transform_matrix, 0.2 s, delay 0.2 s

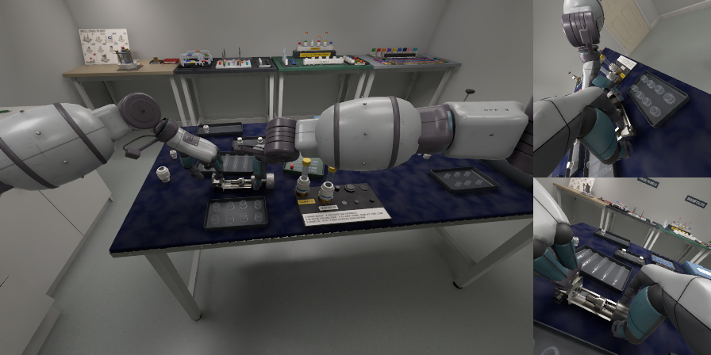R 790 20 39, 0 20 -98, 100 3 0, 24, tips 21 28 153, 22 88 155, 9 56 78. L 765 170 77, 22 -1 -97, 1 100 -1, 18, tips 22 -31 153, 23 -84 155, 8 -54 93. Base. Head -1 40. Camera 258 -2 495, 76 -2 -65, -2 -100 0
right matrix: -0.029 1.000 -0.002 0.790 0.979 0.028 0.202 0.020 0.202 0.004 -0.979 0.039; gripper: 0.024; thumb: 0.021 0.028 0.153; index: 0.022 0.088 0.155; middle: 0.009 0.056 0.078
left matrix: -0.975 0.006 0.223 0.765 0.003 1.000 -0.012 0.170 -0.223 -0.011 -0.975 0.077; gripper: 0.018; thumb: 0.022 -0.031 0.153; index: 0.023 -0.084 0.155; middle: 0.008 -0.054 0.093
base: 0.000 0.000 0.000
head: -0.023 0.703

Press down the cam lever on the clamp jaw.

right matrix: -0.028 1.000 -0.001 0.790 0.979 0.028 0.201 0.021 0.201 0.004 -0.979 0.038; gripper: 0.009; thumb: 0.025 0.059 0.144; index: 0.028 0.055 0.144
left matrix: -0.968 0.035 0.248 0.740 0.024 0.999 -0.047 0.154 -0.250 -0.040 -0.967 0.055; index: 0.023 -0.085 0.154
head: -0.026 0.704
